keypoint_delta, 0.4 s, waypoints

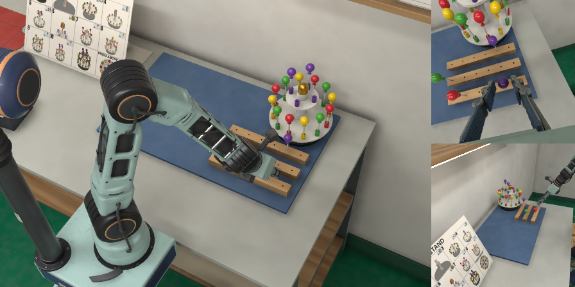R 65 1318 944, 27 85 46, 86 0 -51, 39. Base. Camera 1421, -4 78 62, 100 6 0

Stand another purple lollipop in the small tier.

R500500499515499492485499509
